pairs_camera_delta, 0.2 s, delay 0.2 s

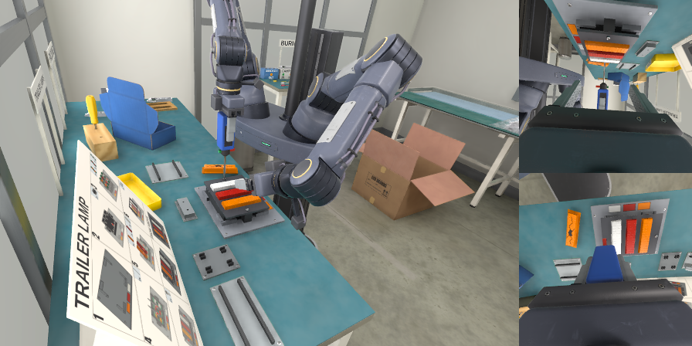R -96 -115 830, -10 86 50, 48 48 -73, 42. L -6 19 702, -47 1 88, -87 16 -47, 90. Base. Camera 525, 10 -86 -50

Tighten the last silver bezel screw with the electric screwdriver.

R: position x=+0 y=+6 z=+4 rotation rx=+0.0 ry=+0.4 rz=+0.2 grip=-10 | L: position x=+0 y=+0 z=+0 | base forward=+0 left=+0 turn_left=+0.0
